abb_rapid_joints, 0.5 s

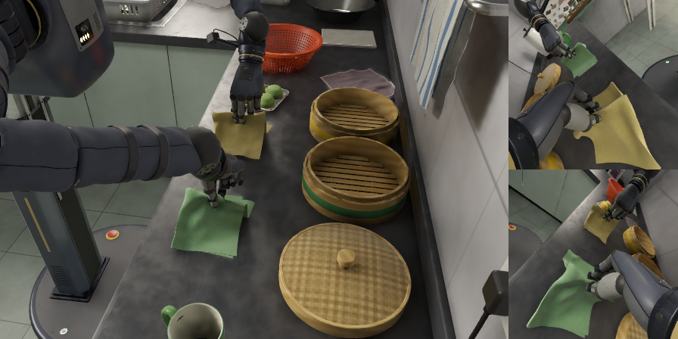R joints 94 64 -121 115 111 -36 -51, 413 -199 65, 0 0 -100, 12 99 0, 0, tips 15 37 126, 24 49 125, 7 51 126, -10 41 56, -22 42 51. L joints 92 46 -118 111 110 -35 -47, 420 99 65, 1 0 -100, 7 100 0, 0, tips 15 -36 125, 24 -50 126, 7 -50 125, -10 -40 58, -21 -41 52. Torso joints 694. Base. Camera 562 -817 648, -9 77 -63, 99 12 0
T_ROB_R: MoveAbsJ [94.3,64.1,-121.0,114.9,111.1,-35.8,-51.3], vmax, fine, tool0;
T_ROB_R: g_MoveTo 0.0;
T_ROB_R: Set_thumb [14.5,36.6,125.5];
T_ROB_R: Set_index [24.0,49.4,125.5];
T_ROB_R: Set_middle [6.6,50.8,126.3];
T_ROB_R: Set_ring [-9.9,41.5,56.5];
T_ROB_R: Set_little [-22.0,41.5,51.3];
T_ROB_L: MoveAbsJ [91.9,46.2,-117.5,111.1,109.9,-34.9,-47.0], vmax, fine, tool0;
T_ROB_L: g_MoveTo 0.0;
T_ROB_L: Set_thumb [15.2,-35.8,124.8];
T_ROB_L: Set_index [24.4,-50.5,125.8];
T_ROB_L: Set_middle [6.5,-50.4,125.4];
T_ROB_L: Set_ring [-9.6,-40.3,58.1];
T_ROB_L: Set_little [-21.4,-40.7,52.5];
Set_torso [694.1];
Set_base [0.0,0.0,0.0];

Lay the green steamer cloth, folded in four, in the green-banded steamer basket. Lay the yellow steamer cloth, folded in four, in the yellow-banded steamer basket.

T_ROB_R: MoveAbsJ [109.2,66.6,-116.1,118.5,117.5,-48.6,-42.5], vmax, fine, tool0;
T_ROB_R: Set_thumb [20.7,79.2,102.8];
T_ROB_R: Set_index [17.3,30.1,115.3];
T_ROB_R: Set_middle [3.9,30.7,114.0];
T_ROB_R: Set_ring [-9.9,42.9,55.5];
T_ROB_R: Set_little [-21.7,41.6,51.2];
T_ROB_L: MoveAbsJ [104.9,49.9,-111.6,114.5,118.9,-46.0,-42.1], vmax, fine, tool0;
T_ROB_L: Set_thumb [19.7,-75.4,104.3];
T_ROB_L: Set_index [17.5,-30.4,115.6];
T_ROB_L: Set_middle [4.1,-32.7,113.9];
T_ROB_L: Set_ring [-10.4,-42.5,55.9];
T_ROB_L: Set_little [-21.3,-41.1,51.3];
Set_torso [691.2];
Set_base [-0.1,0.0,0.0];
